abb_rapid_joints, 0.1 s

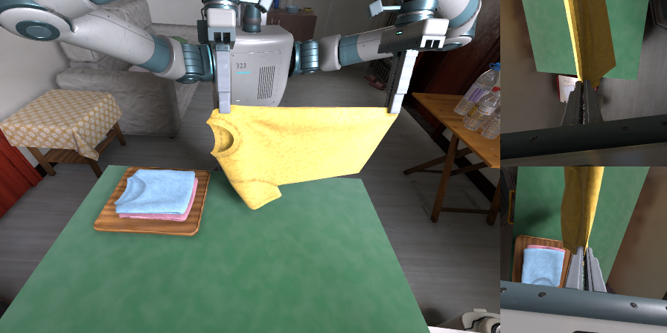R joints 128 42 -83 123 110 -102 5, 477 -191 1126, 37 -7 -93, 91 -19 37, 4. L joints 118 43 -78 112 -78 99 -30, 559 188 1125, 36 -8 -93, -91 20 -37, 4. Torso joints 562. Camera 911 -280 1372, -68 25 -69, 29 95 5
T_ROB_R: MoveAbsJ [128.1,41.6,-83.4,123.4,109.5,-101.6,4.6], vmax, fine, tool0;
T_ROB_R: g_MoveTo 3.9;
T_ROB_L: MoveAbsJ [117.8,42.8,-78.0,112.2,-78.0,98.9,-29.9], vmax, fine, tool0;
T_ROB_L: g_MoveTo 3.5;
Set_torso [561.8];

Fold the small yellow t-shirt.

T_ROB_R: MoveAbsJ [128.3,41.5,-83.3,123.3,109.5,-101.8,4.6], vmax, fine, tool0;
T_ROB_R: g_MoveTo 1.4;
T_ROB_L: MoveAbsJ [118.0,42.9,-77.8,112.2,-77.8,99.1,-29.8], vmax, fine, tool0;
T_ROB_L: g_MoveTo 0.0;
